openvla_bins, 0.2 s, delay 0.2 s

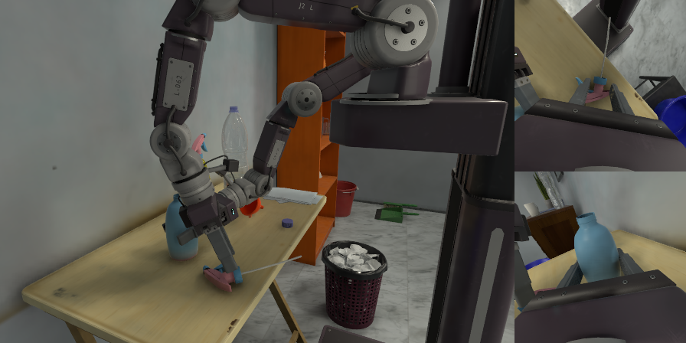R -190 142 706, -74 43 -52, -64 -19 74, 69. L -58 174 610, 35 88 31, 18 27 -95, 44. Camera 388, -1 -96 -27

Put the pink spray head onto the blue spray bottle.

128 128 128 128 128 128 145 131 138 131 129 127 128 102
